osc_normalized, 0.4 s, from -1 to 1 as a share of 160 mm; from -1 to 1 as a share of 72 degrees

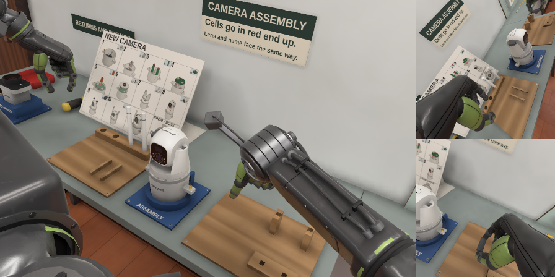R 454 -68 157, -7 31 -95, 98 22 0, 15, tips 16 25 125, 15 66 126, 7 44 66, -10 42 59, -22 40 54. L 314 407 237, 0 1 -100, -92 39 0, 15, tips 15 -26 124, 15 -68 126, 6 -43 74, -10 -40 66, -21 -39 60. Base. Camera 26 -361 608, 61 56 -55, 71 -70 7

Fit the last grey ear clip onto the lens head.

[-0.025, 0.506, 0.283, 0.003, 0.000, -0.001, 1.00, 0.000, 0.000, 0.000, 0.000, 0.000, 0.000, 0.000, 0.000, 0.000, 0.000, 0.000, 0.000, 0.000, 0.000, 0.000, 0.001, 0.003, -0.001, 0.000, 0.000, 0.000, 0.68, 0.000, 0.000, 0.000, 0.000, 0.000, 0.000, 0.000, 0.000, 0.000, 0.000, 0.000, 0.000, 0.000, 0.000, 0.000, 0.000, 0.000, 0.000]
